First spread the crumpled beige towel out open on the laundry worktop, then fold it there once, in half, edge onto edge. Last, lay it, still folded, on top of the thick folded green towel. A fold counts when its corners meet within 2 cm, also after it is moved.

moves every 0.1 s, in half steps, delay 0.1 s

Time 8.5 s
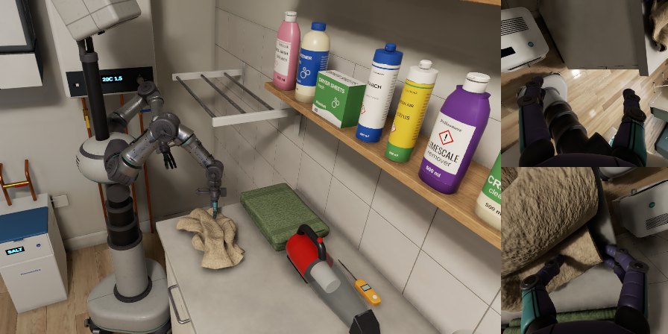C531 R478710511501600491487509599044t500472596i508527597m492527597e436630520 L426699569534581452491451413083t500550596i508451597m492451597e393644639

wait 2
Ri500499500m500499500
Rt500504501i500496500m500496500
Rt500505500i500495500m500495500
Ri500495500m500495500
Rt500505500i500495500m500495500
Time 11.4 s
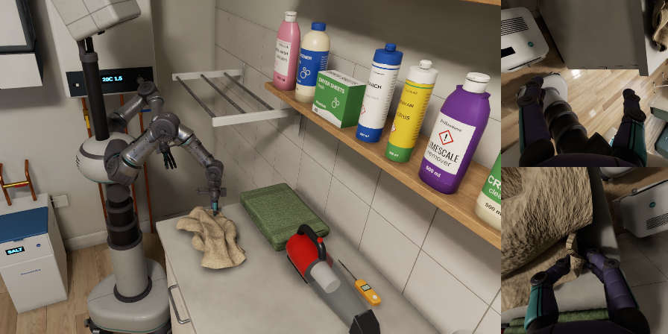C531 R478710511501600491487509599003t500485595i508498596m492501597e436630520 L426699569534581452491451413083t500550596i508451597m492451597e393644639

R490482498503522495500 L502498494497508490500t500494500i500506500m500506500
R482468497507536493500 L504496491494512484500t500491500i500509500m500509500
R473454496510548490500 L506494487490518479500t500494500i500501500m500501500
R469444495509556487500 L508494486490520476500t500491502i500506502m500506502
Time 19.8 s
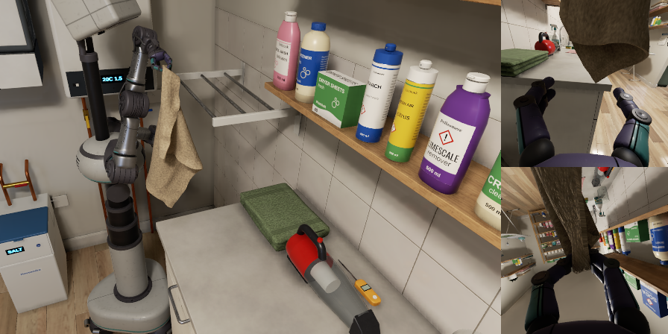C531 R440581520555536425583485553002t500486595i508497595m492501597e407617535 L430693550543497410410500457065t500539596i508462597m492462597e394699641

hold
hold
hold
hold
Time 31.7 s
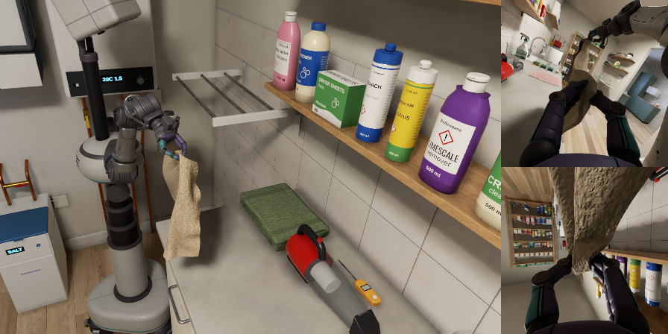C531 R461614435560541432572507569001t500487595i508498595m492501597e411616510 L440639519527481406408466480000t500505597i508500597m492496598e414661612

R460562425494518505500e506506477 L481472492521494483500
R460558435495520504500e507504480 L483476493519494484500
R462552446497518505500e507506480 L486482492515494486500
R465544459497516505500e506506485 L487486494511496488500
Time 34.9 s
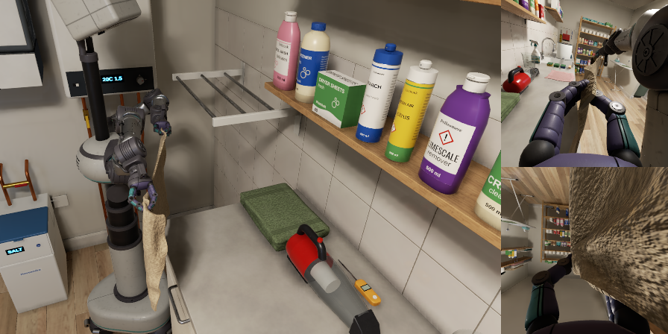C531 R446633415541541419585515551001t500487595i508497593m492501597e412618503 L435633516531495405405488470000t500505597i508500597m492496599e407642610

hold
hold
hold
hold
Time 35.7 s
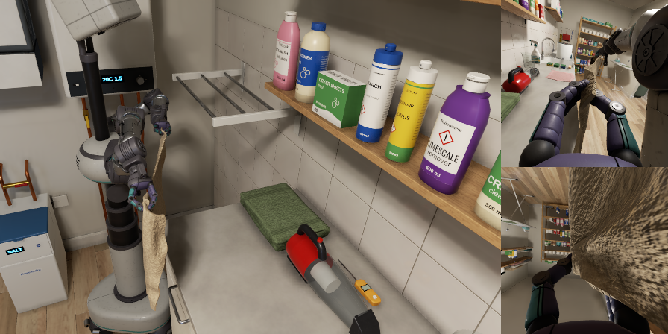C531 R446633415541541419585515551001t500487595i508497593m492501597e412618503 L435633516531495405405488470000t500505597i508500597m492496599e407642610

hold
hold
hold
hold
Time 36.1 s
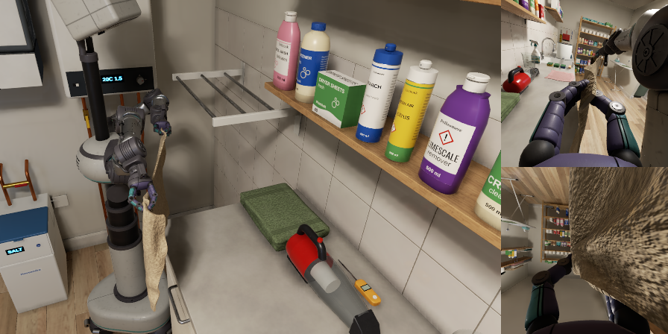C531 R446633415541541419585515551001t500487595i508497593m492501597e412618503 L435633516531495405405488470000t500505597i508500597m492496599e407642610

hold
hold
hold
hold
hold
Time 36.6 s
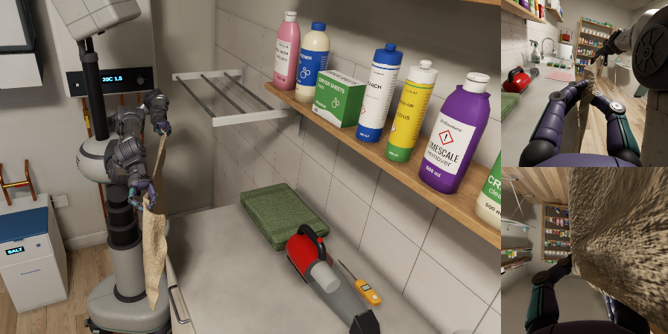C531 R446633415541541419585515551001t500487595i508497593m492501597e412618503 L435633516531495405405488470000t500505597i508500597m492496599e407642610

hold
hold
hold
hold
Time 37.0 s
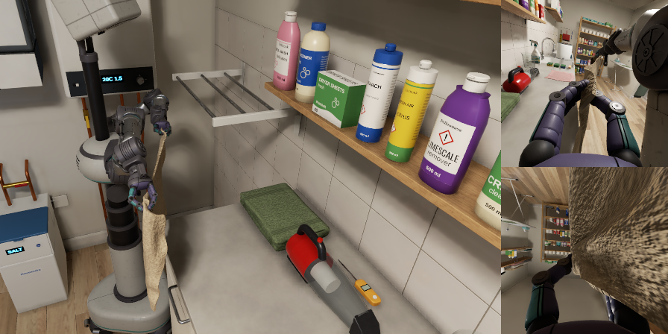C531 R446633415541541419585515551001t500487595i508497593m492501597e412618503 L435633516531495405405488470000t500505597i508500597m492496599e407642610

hold
hold
hold
hold
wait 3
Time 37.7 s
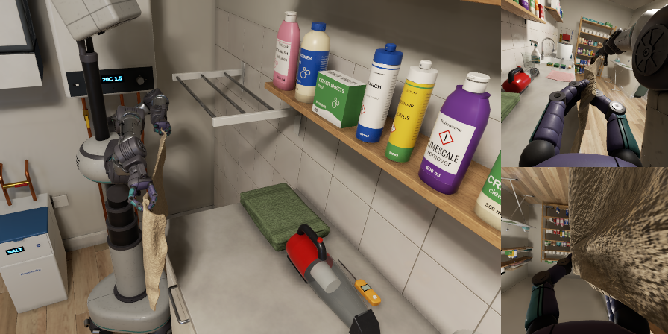C531 R446633415541541419585515551001t500487595i508497593m492501597e412618503 L435633516531495405405488470000t500505597i508500597m492496599e407642610

hold
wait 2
R503510500504498498500e503502495 L498508506502500501500
R503524500509496491500e503502495 L497520505
R504540498513494485500e502504490 L498538503504500501500
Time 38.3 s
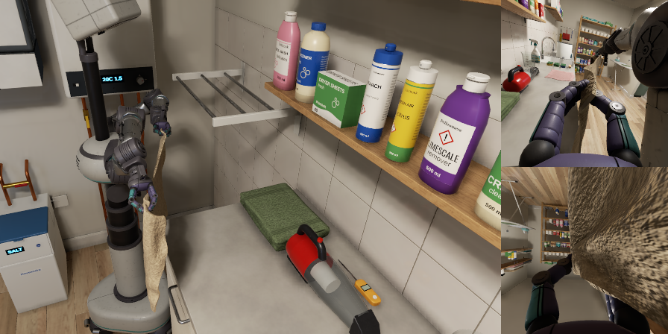C531 R446635415543542420585512552001t500487595i508497593m492501597e413618503 L434635516531496405406488469000t500505597i508500597m492496599e407643610

R510554500517492483500e505506486 L500550503508498503500
R523558506519492491500e517508490 L513554506508494503500
R535554512514492500500e526510494 L525552513506492502500
R551546518509494511500e542516503 L539546520504488501500
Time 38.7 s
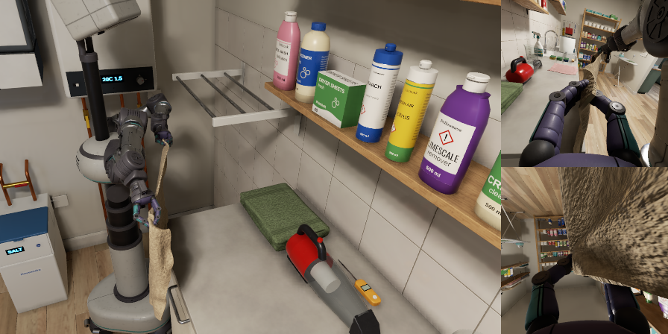C531 R450647417549548428583500556001t500487595i508497593m492501597e416620502 L437646517535501406407489465000t500505597i508500597m492496599e410649611

R562542524505494521500e558524511 L549540524504484501500
R569542527501492523500e560528515 L552540527502482504500
R574544527499490519500e554530513 L553546525499482509500i500516490
R577550527495488514500e546528508 L553554525495480514500
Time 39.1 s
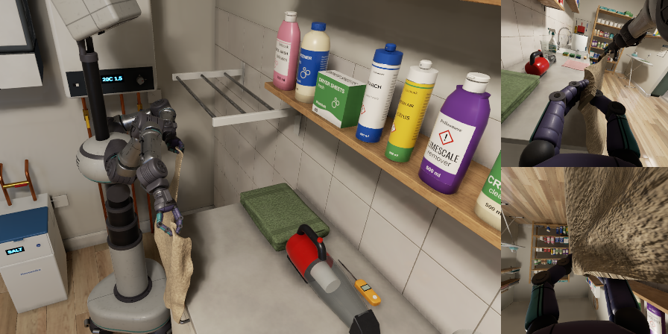C531 R464657422545557431579511560001t500487595i508497594m492501597e428625504 L448655521546503411412487454000t500505597i508500597m492496599e413656613

R581556527492486511500e538526502 L553560525490480518500
R584558527490482508500e532528496 L553562522488478521500
R584560527490482508500e530530492 L553564522487478522500
R584560527490482508500e530532489 L552566524487478522500
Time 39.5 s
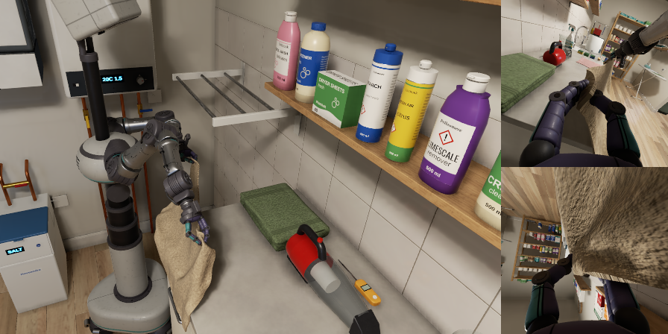C531 R481670427548556432571521567001t500487595i508497594m492501597e436631504 L460668525559504419423471443000t500505597i508500597m492496599e415670612

R583558529489480505500e530536485 L550566523488478521500
R577556527489478505500e523536477 L547562520488480521500
R572554523491478506500e516534470 L543560518487482518500
R567550523492476504500 L541558519488482514500
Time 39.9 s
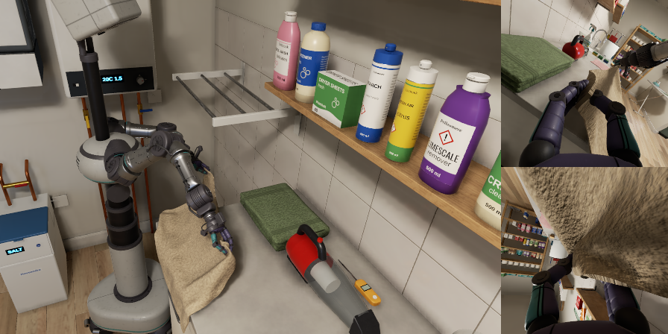C531 R497682432554554435560529575001t500487595i508497594m492501597e441638500 L471681529569507428437455436000t500505597i508500597m492496599e415683609

R564548523490474503500 L538558519488482514500
R563546522490474503500 L536558518488482514500
R563546522492474504500 L536558515489484512500
R563548522492476504500 L537558516489484512500
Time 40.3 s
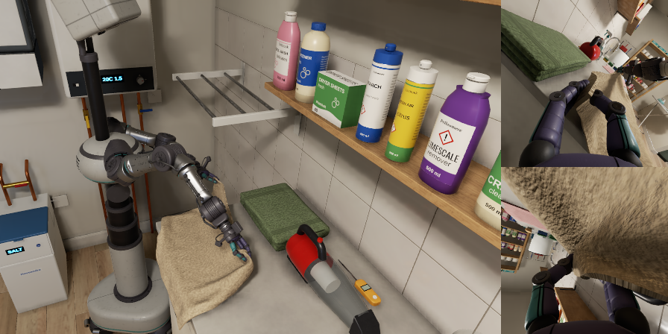C531 R510693437563552443545536582001t500487595i508498594m492501597e444647494 L479693532577508436450445433000t500505597i508500597m492496599e413693604

R561546521492476504500 L536556518488482511500
R558544519493476503500 L535554517488482511500
R553540518493478503500 L531550515490484510500
R541530511493482503500 L522538513493488510500
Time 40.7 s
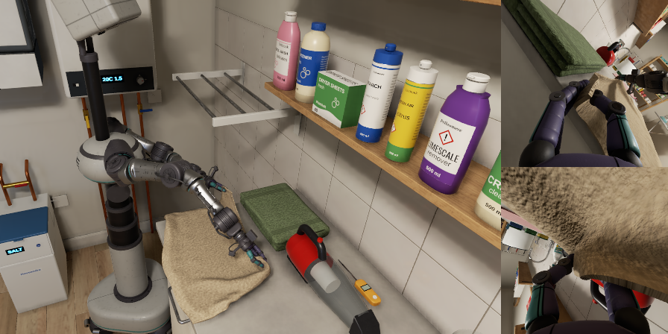C531 R522702441570551450530542586001t500488595i508498594m492501597e449663493 L487704535583509445462436433000t500505597i508501597m492496599e411699596

R528520510496488502500 L515528510495492507500
R514510508 L507516507
R507504505500496500500 L501508506499498502500
hold
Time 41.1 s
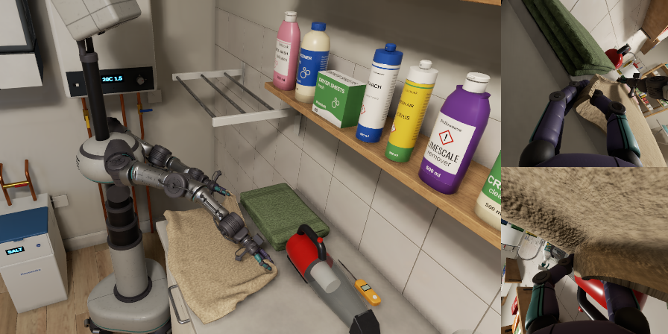C531 R526705442572551453526544586000t500488595i508498594m492501597e450670493 L489707536584510447466434433000t500505597i508501597m492496599e410700593

hold
R500498500500500500500 L500500500500500500500
hold
hold
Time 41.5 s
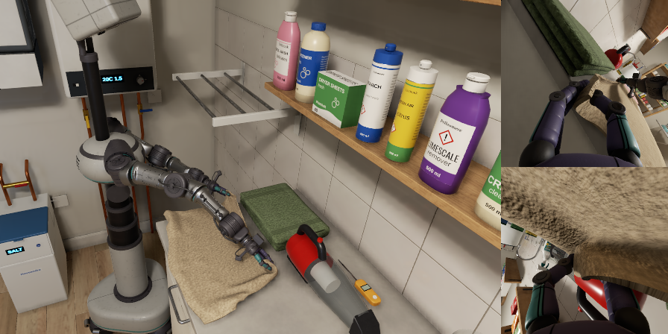C531 R525705442572551452526544586000t500488595i508498594m492501597e450669493 L490707535584510447466434433000t500505597i508501597m492496599e410700593

hold
R502500501
Rt500512495i500495498m500491494 Lt500484490i500509494m500514492
Rt500497500i500513503m500510500 Lt500503498i500491500m500496498
Rt500484501i500529503m500526500 Lt500520499i500477500m500481498
Rt500480501m500525500 Lt500524499i500472500m500476498
Rt500482501i500525500m500525499 Lt500523499i500475499m500478498
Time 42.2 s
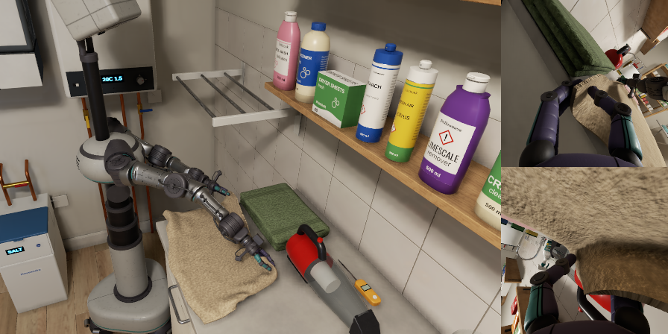C531 R525705442572551453526544586030t500477596i508519598m492518598e450670493 L490707536584510447466434433023t500519597i508484597m492483597e410700593

Rt500492500i500515499m500513499 Lt500511499i500487499m500488499
Ri500507499m500506499 Lt500503500i500495500m500496500
hold
Li500501500
Ri500503500 Li500501500
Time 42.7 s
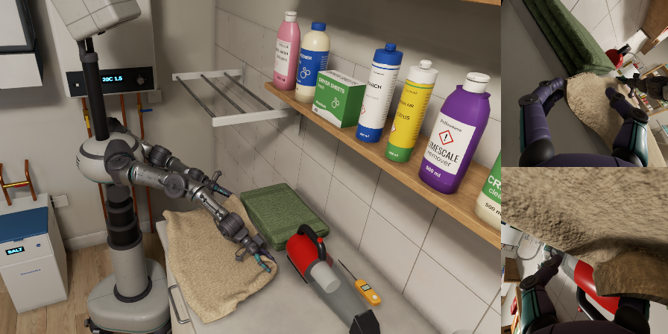C531 R526705442572551453526544586050t500469596i508530597m492531597e450670493 L490707536584510447466434433045t500529596i508472597m492472597e410700593

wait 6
L499500502
R500498500500498500500 L498502503
R500492500 L491502509
R499484502 L484500513
R495470504i500501500 L470498523499500502500
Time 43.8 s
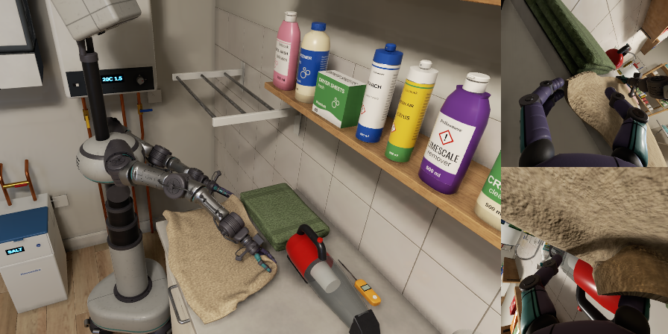C531 R526704442572551454525544587051t500469596i508531597m492531597e450668493 L488708537584510447466434433045t500529596i508472597m492472597e410702597

R493456507i500499500 L455498532
R486446512503500502500 L442500538492504504500
R479444517505502506500 L432500541483510510500
R473444520506504509500i500499500 L428498537474516516500
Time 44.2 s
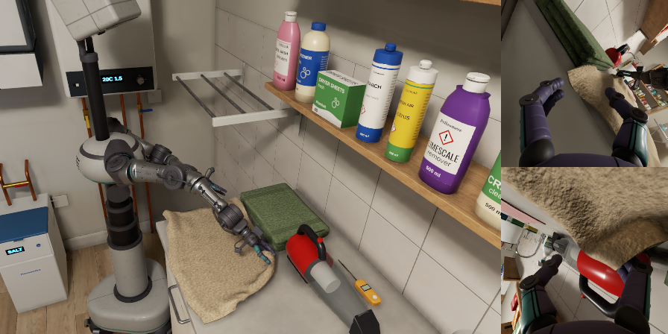C531 R524695444572553454524542587051t500469596i508531597m492531597e449656496 L478708544583511445467430437045t500529596i508472597m492472597e405708612

R470446523508504510500 L427498532467518519500
R473458518508504510500 L441500525471516517500
R480474511506504509500i500499500 L460500516480512511500
R491488506 L480498508489506505500
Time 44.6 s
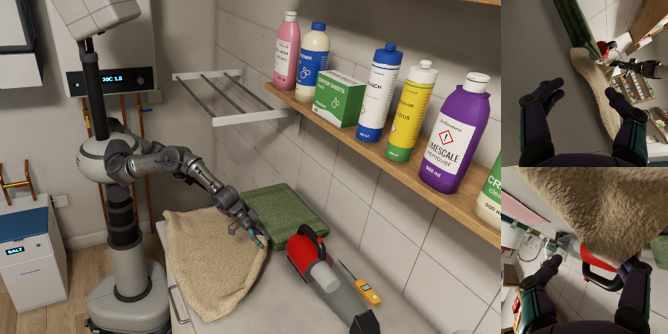C531 R518685448566560455524540589050t500469596i508531597m492531597e447647502 L464708551575508434471415456045t500529596i508472597m492472597e398711624

R498494503 L493498503496502502500
hold
hold
hold
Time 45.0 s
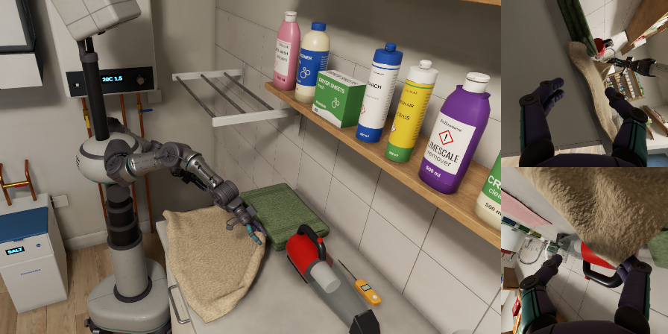C531 R517684449565561455524539589050t500469596i508530597m492531597e447646502 L463707551573508433471413459045t500529596i508472597m492472597e398711624

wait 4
R502506497506504495500
R510512492513510485500
R519522487521518473500
R526530484530524465500
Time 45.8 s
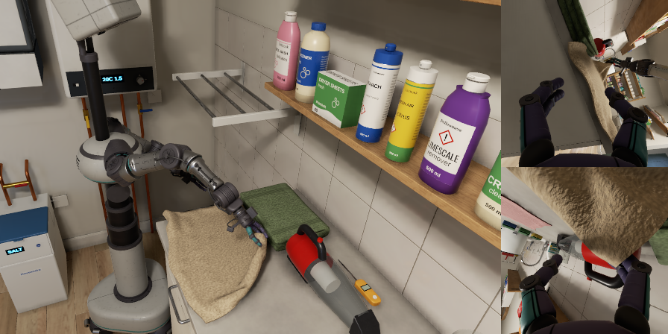C531 R519686448568559456531531590050t500469596i508530597m492531597e447649500 L463707551573508433471413459045t500529596i508472597m492472597e398711624

R527532482538528460500
R524530483541530458500
R518526488543532459500
R513522492546532462500
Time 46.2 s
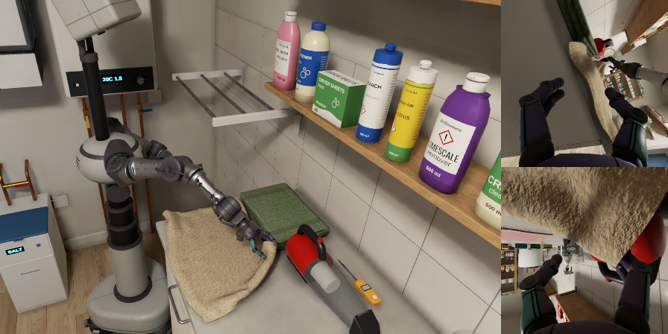C531 R524693444575549455554493584050t500469596i508530597m492531597e449658494 L463707551573508433471413459045t500529596i508472597m492472597e398711624

R512520494548530463500
R510518492548528463500
R509516494548528463500
R505514496550530464500
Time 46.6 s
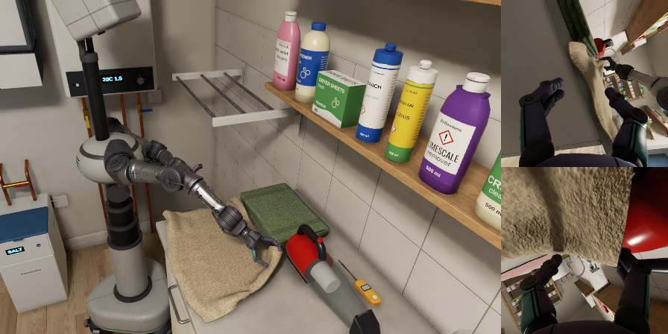C531 R527697442578543454563450560050t500469596i508530597m492531597e448664491 L463707551573508433471413459045t500529596i508472597m492472597e398711624

R504512498553528466500
R503510500553526469500
R500508500549524471500
R500504500546522473500
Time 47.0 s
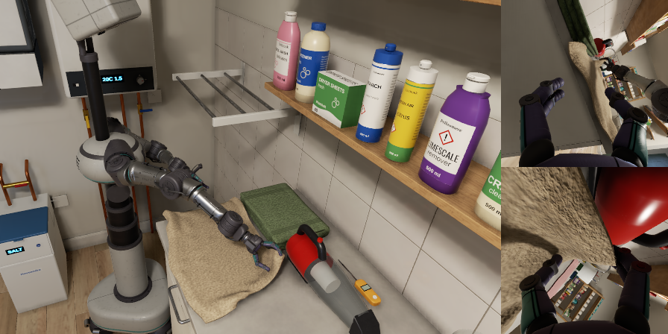C531 R528700442579541454554419521050t500469596i508530597m492531597e448666489 L463707551573508433471413459045t500529596i508472597m492472597e398711624

R500504500535516481500
R500502500524510487500e492504490
R500500500512506494500
hold
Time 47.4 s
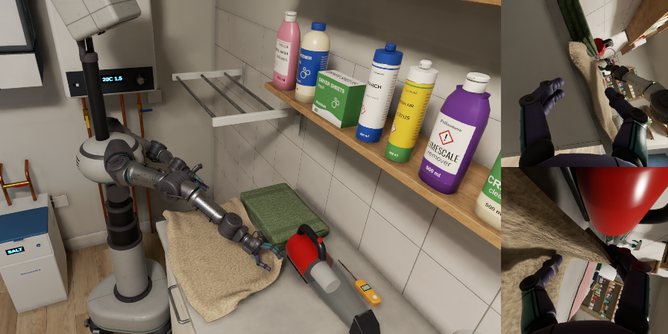C531 R528700442580540455543410495050t500469596i508530597m492531597e447667487 L463707551573508433471413459045t500529596i508472597m492472597e398711624

hold
hold
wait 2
R499504502
R500510500e495510494
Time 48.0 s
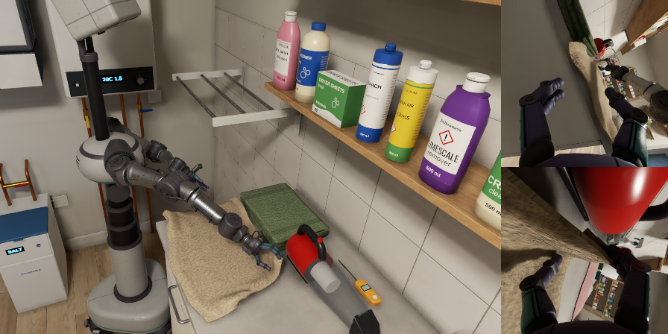C531 R528700442579540455543410495050t500469596i508530597m492531597e447667487 L463707551573508433471413459045t500529596i508472597m492472597e398711624

R500512500e495512489
R498512499t500498500i500503500m500501500e497508490
R498504499t500494500i500506500m500505500e500504497
R500496500t500491500i500509500m500508500
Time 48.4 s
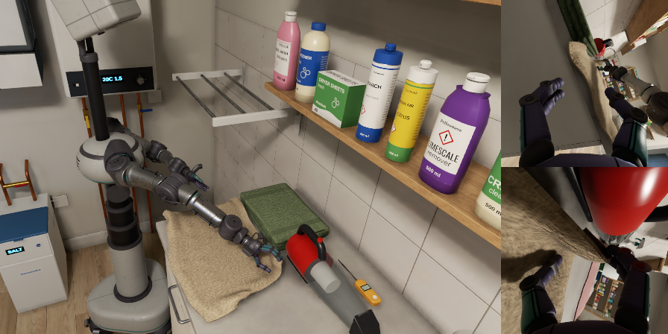C531 R528703442579541454543410495051t500469596i508531597m492531597e446669486 L463707551573508433471413459045t500529596i508472597m492472597e398711624

R499494502t500486499i500511500m500511500
R499494502t500482498i500512500m500512500
R500496500t500480496i500512500m500512500
R500496500t500484497i500508500m500508500
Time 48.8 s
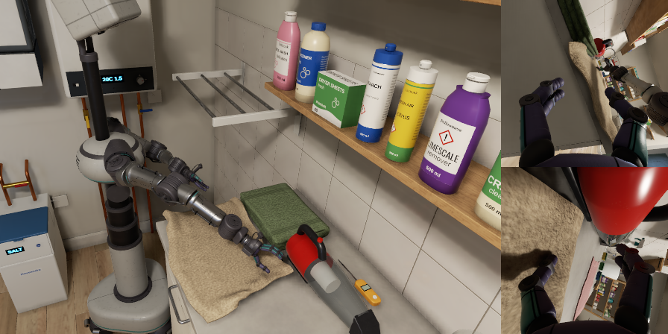C531 R528701442579540454543410495071t500461597i508544597m492544597e446668486 L463707552573508433471413459045t500529596i508472597m492472597e398711624

R498498499
R498498499t500488496
R498498499
R498498499e506496509
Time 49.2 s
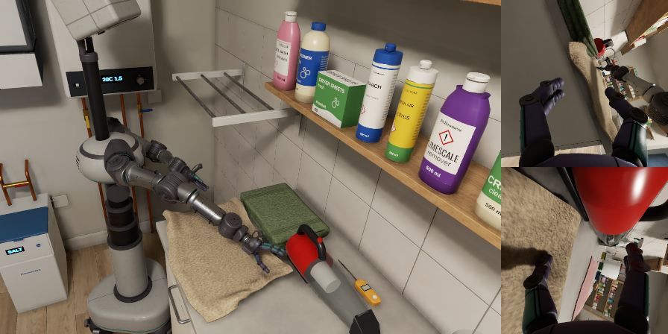C531 R528700442579540455543410495082t500456598i508550597m492550597e446667486 L463707552573508433471413459045t500529596i508472597m492472597e398711624

R498496499e507496507
R500494500e502498504
Re500498503
R500496500t500495498
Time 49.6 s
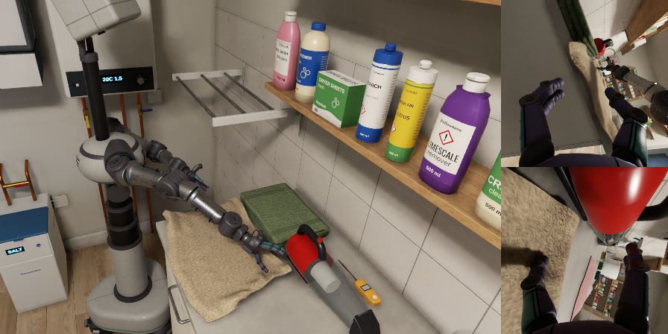C531 R527699442579540455543410495083t500452596i508550597m492550597e447666487 L463707551573508433471413459045t500529596i508472597m492472597e398711624

Rt500496499
hold
Rt500498500
Rt500499500
hold
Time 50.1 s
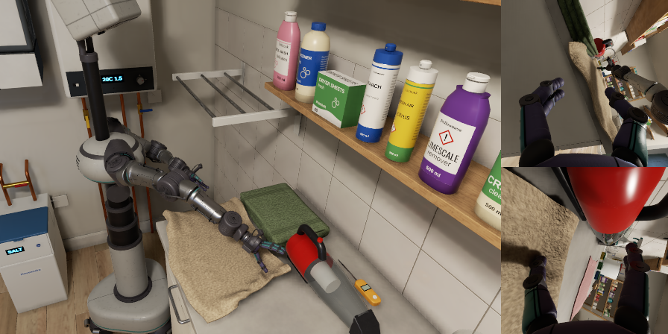C531 R527699442579540454543410495083t500451597i508550597m492550597e447665487 L463707551573508433471413459045t500529596i508472597m492472597e398711624

hold
Rt500498499
hold
Re493502493
R497498498503502500500
R491490499506504495500e484486477
R484474509510504490500e465472456
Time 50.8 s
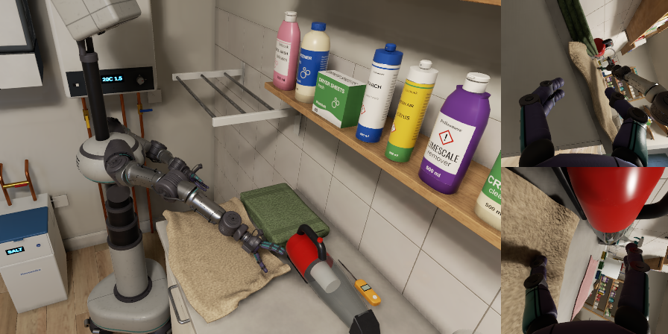C531 R527698442579541454542410493083t500450596i508550597m492550597e445664484 L463707552573508433471413459045t500529596i508472597m492472597e398711624

R476456520513502482500t500498499e445466439
R467452533510496485500t500503500i500496500m500497500e439462445
R460462547500488500500t500507501i500493500m500493500e446446469
R452472554490480515500t500511501i500490500m500490500e455424498
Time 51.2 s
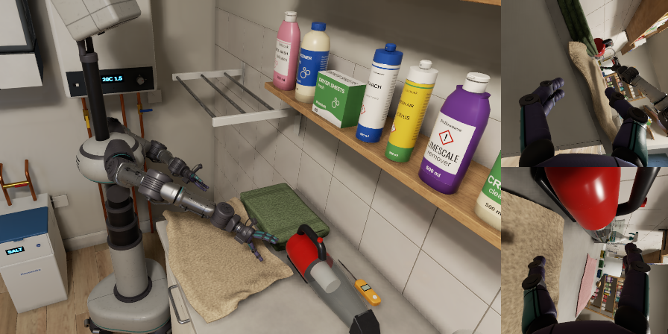C531 R520690449583537459536407488083t500452596i508546597m492546597e433655474 L463707551573508433471414459045t500529596i508472597m492472597e398711624

R440480561479470529500t500512500i500490499m500489499e461406524
R430486568474464540500t500510499i500490499m500489499e467400548
R428488572471462545500t500507499i500491499m500491499
R428490574469460544500t500505500i500496500m500496500
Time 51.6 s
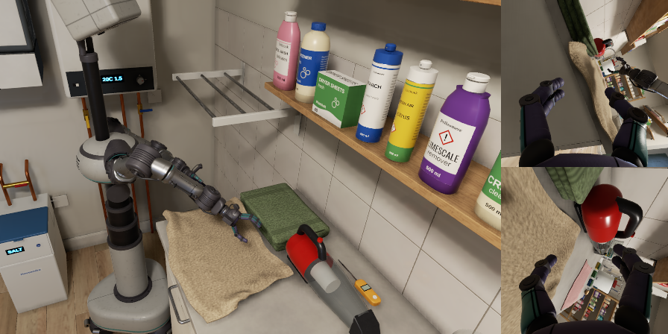C531 R507686464580553471559421516058t500465596i508534597m492533596e426635484 L463707551573508433471413459045t500529596i508472597m492472597e398711624

R430492576469458541500t500502500
R436494567472458537500t500501501i500494500m500493500
R457498548480466525500t500496500i500498500m500498500
R475502529488478514500t500499500
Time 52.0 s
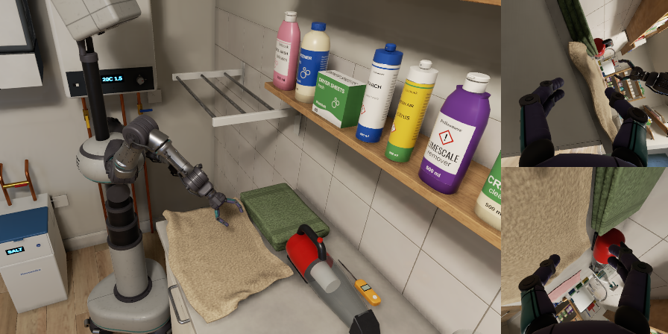C531 R494686478570568481568444548052t500466597i508529597m492529597e421623499 L463707552573508433471413459045t500529596i508472597m492472597e398711624

R483502520493484507500t500503499
R486500520492484504500t500509500i500495500m500496500e493490510
R486500520492482504500t500503500i500501500m500501500e495492518
R485500519492482504500t500501500i500501500e495490521
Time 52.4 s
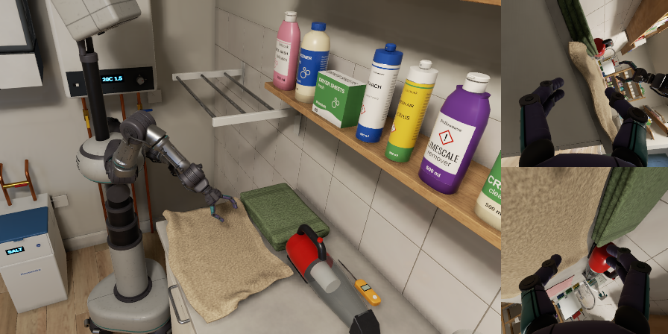C531 R490686482569571486564450559046t500470596i508528597m492528597e419621501 L463707551573508433471413459045t500529596i508472597m492472597e398711624

R483500520491482506500e495490518
R473504535488470511500e489488526
R457508555480450515500e482486543
R445508569475438519500e478484553
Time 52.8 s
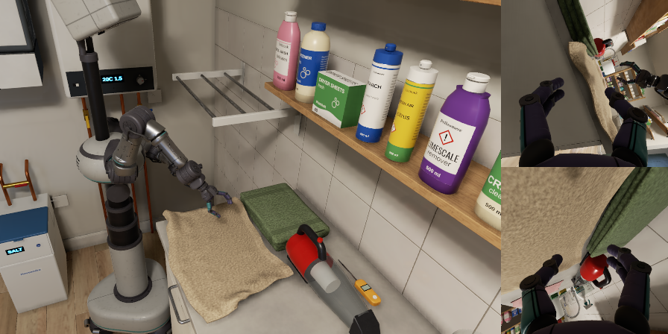C531 R484687491566575495550462578050t500469596i508530597m492530597e417619508 L463707551573508433471414459045t500529596i508472597m492472597e398711624

R442508572475434519500e477486554
R445510569475434519500e479490554
R449510567476438517500e481494552
R459508555480450515500
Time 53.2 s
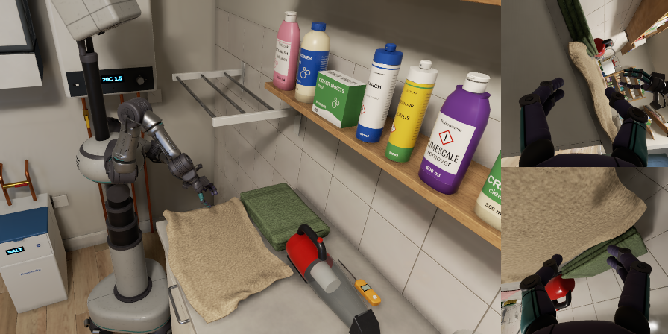C531 R473689506553584509510484598050t500469596i508530597m492530597e412616519 L463707551573508433471413459045t500529596i508472597m492472597e398711624

R472504537488466511500
R483502520494482505500
hold
hold
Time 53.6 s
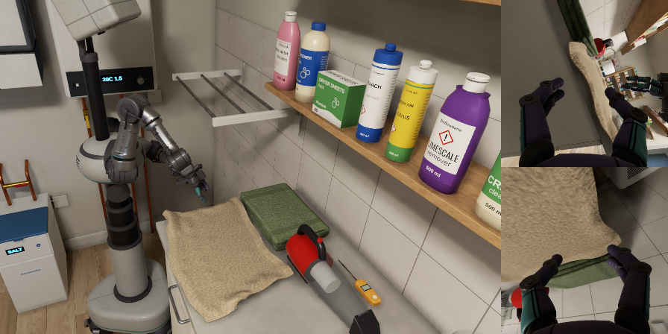C531 R469690512547587511495490599050t500469596i508530597m492530597e410616523 L463707551573508433471413459045t500529596i508472597m492472597e398711624

R500500500499500502500i500499500m500499500
R498504503492496504500t500503500i500496500m500496500
R495510507485494507500t500504500i500495500m500495500
R493518510475490512500t500504500i500495500m500495500
